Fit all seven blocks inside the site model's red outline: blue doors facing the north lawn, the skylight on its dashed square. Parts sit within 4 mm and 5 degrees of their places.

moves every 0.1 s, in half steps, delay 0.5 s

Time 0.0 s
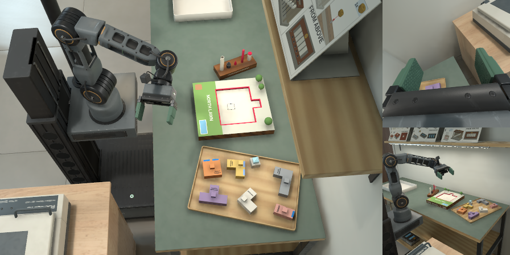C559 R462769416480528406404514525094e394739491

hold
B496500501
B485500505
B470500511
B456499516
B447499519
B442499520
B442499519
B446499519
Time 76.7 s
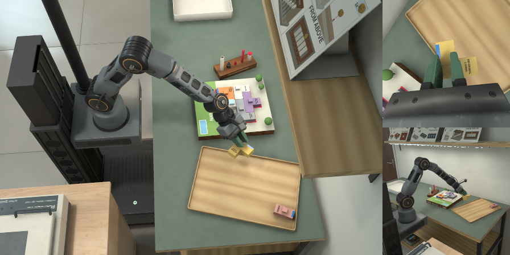C559 R540837432556571456438500422017e446751470

R496498532500462500500
R495496534500464500500
R493498533501464502500
R493500533501462502500
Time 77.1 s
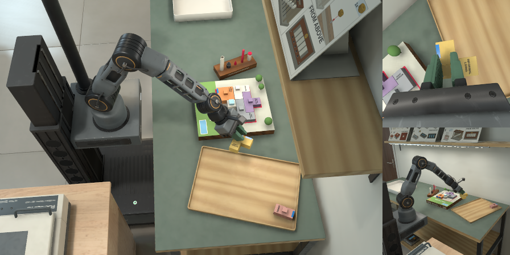C559 R539835438565570471459500409017e443749470

R493500533499462502500
R493500533500462500500
R493498533500462500500
R494500531501462502500
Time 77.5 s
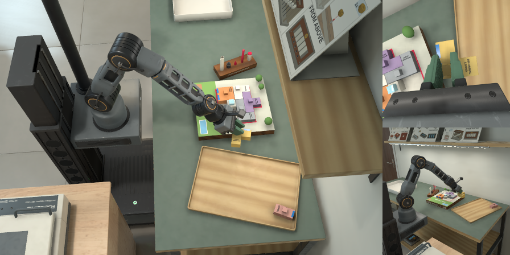C559 R539834445571570490486499401017e440747469

R493500533499462502500
R491500533499462502500
R491498533499462502500
R492500531499462502500
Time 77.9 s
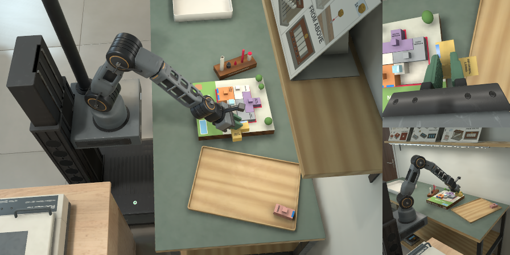C559 R537834453570571512518499402017e439747468

R492500531499462502500
R492500531500462500500
R489500532500462500500
R489500532499462502500
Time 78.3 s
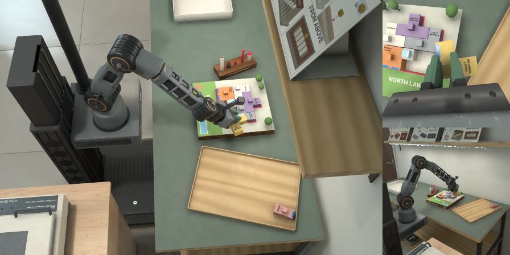C559 R535834461562572531545499411017e441748467

R490502530498462501500
R490504528498462499500
R490502528500462500500
R490502530500462500500
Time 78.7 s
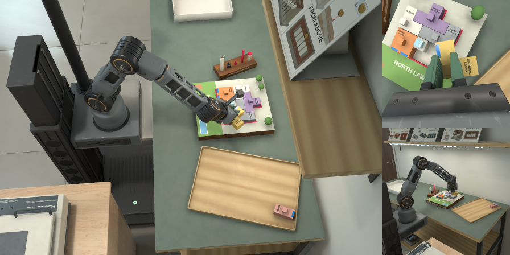C559 R533835467550573546568499427017e443749467

R490504528498462499500
R488506528500462500500
R489508526500462500500
R489510524500464500500
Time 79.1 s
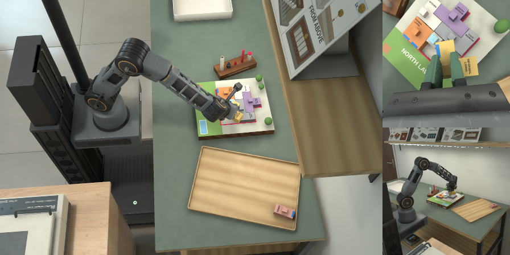C559 R531835473537574556584499446017e446751467

R491512525500464500500
R491514518501468502500
R493514511501474502500
R497512505502482501500
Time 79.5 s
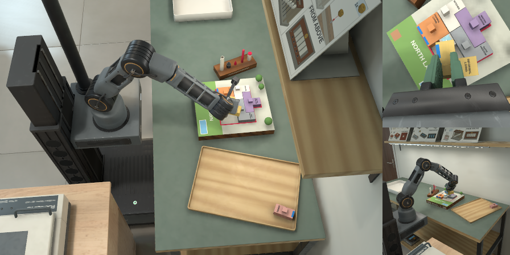C559 R529836479520574564596499472017e450754467

R497510503500488500500
hold
hold
hold
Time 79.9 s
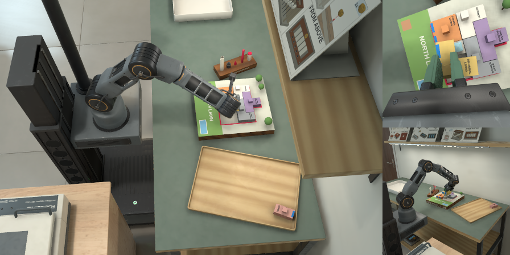C559 R527839484502575567600499498017e456758468

R496508499500498500500
R494518500
R494524500498498499500
R498526501
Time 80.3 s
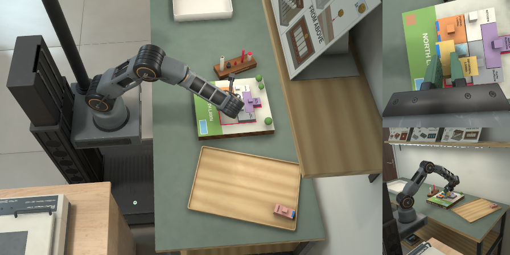C559 R526840485495574567600500508017e458760468

R500526500
R500526500
R502522501
R503516503
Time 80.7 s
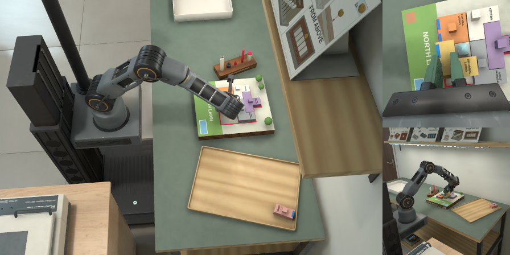C559 R525843485494574567600500509017e459761468

R503514503
R502512501
R500510500
R500510500
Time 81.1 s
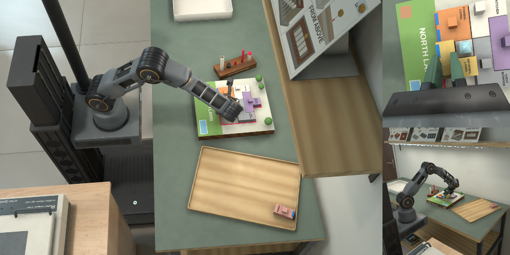C559 R525849485494575566600500510017e461763467

R498510499
R498508499
R498506499
R498506499
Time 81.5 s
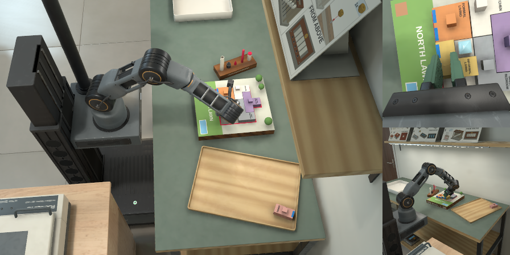C559 R526852485494575566600500510017e462764467

hold
R500502500
hold
hold
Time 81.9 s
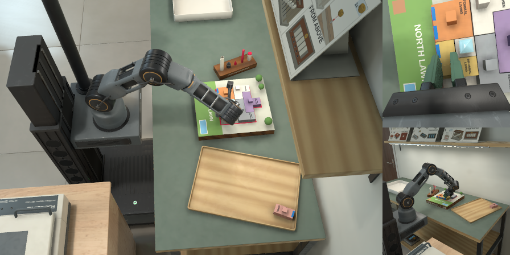C559 R525854485494575566600499510017e463765467

R500502500500500500510
R500500500500500500509
hold
hold
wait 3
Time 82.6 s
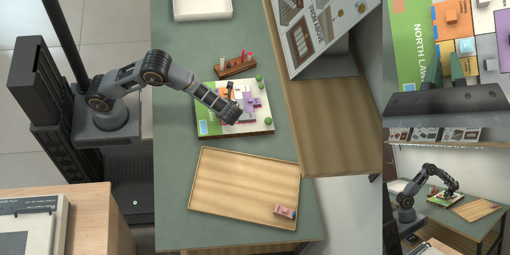C559 R525854485494575566600500510017e463765467

hold
R500488500
R501474498500502500500
R505462491500508500500
R512460478502516499516
R523468461505526497500
R531480446506532500500
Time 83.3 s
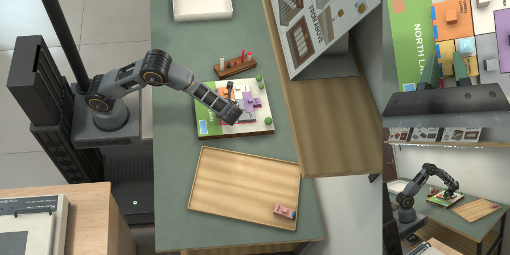C559 R525854485494575566600500510026e463765467

R536490437508536500500
R537496433508536500500
R535498433506536500500
R537498431507536498500
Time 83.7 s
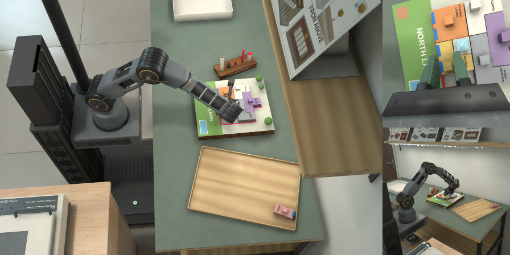C559 R527846482500574567600499501026e459762465

R537498431507536498500
R537500431507536498500
R538500429505536497500
R536500429505536497500
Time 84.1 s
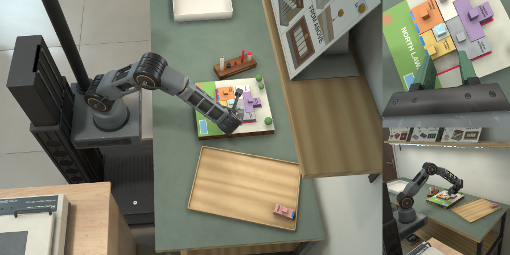C559 R534844469518570569597500475042e459764459

R536498429505536497500
R536500429503538497500
R538500427503538495500
R536500427503536495500
